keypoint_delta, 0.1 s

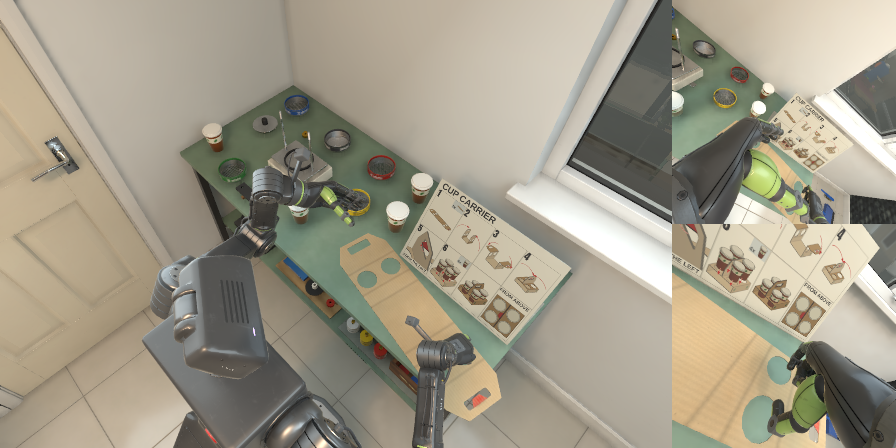R 279 1214 432, 0 100 0, 85 0 53, 31, tips 16 15 108, 16 78 109, 6 44 74, -10 40 66, -21 39 60. L 25 847 653, 81 40 -42, -24 -43 -87, 96, tips 15 12 123, 21 -106 124, 4 -106 125, -13 -107 122, -28 -104 102. Base. Camera 1266, -2 81 59, 100 3 0

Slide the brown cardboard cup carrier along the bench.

R502508499504501501497501497t499500500i500499499m500500500r500500500l500500499 L500500500500500500500500500
